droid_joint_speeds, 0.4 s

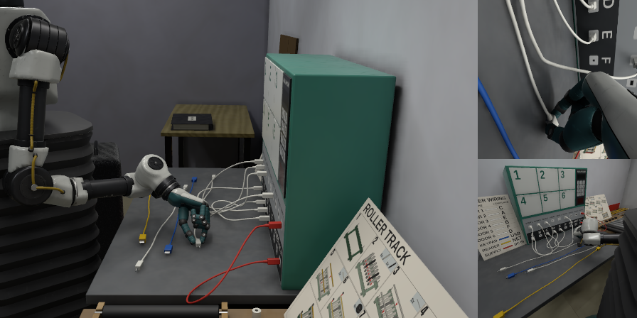R joints -18 8 102 -45 -66 23, 297 -408 834, -24 -61 -75, 93 -36 0, 1, tips 15 35 124, 16 58 126, 6 44 67, -9 40 59, -21 40 53. Torso joints 432. Base. Camera -292 -1367 1386, 57 77 -28, 80 -59 2

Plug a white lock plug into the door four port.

[-0.24, 0.28, 0.68, 0.50, 0.02, -0.46, 1.00, 0.001, -0.012, 0.005, -0.001, 0.011, 0.006, 0.000, 0.002, -0.006, -0.001, 0.002, -0.002, -0.001, 0.001, -0.003, 0.000, 0.000, 0.000, 0.000]
